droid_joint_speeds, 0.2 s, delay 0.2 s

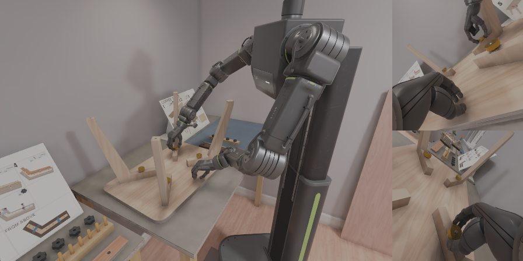R joints 43 59 -91 86 49 -13 19, 444 -304 69, -1 0 -100, 86 52 -1, 29, tips 12 18 104, 20 60 105, 5 60 105, -8 34 56, -18 33 50. L joints 24 12 -98 81 -40 -63 102, 334 -78 33, 33 -11 -94, -90 28 -34, 11, tips 13 -28 104, 17 -52 106, 3 -52 105, -11 -52 102, -23 -54 92. Torso joints 899. Base. Camera 394 726 605, -6 -92 -39, -100 7 -1

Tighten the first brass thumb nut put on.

[0.00, 0.00, 0.00, 0.00, 0.00, 0.00, 0.00, 0.91, 0.015, 0.104, -0.041, -0.009, -0.042, -0.021, -0.002, -0.063, -0.028, 0.000, -0.002, -0.007, 0.000, 0.000, 0.000, 0.00, 0.00, 0.00, 0.00, 0.00, 0.00, 0.00, 0.54, 0.000, 0.000, 0.000, 0.000, 0.000, 0.000, 0.000, 0.000, 0.000, 0.000, 0.000, 0.000, 0.000, 0.000, 0.000, 0.000, 0.000, 0.000, 0.00]
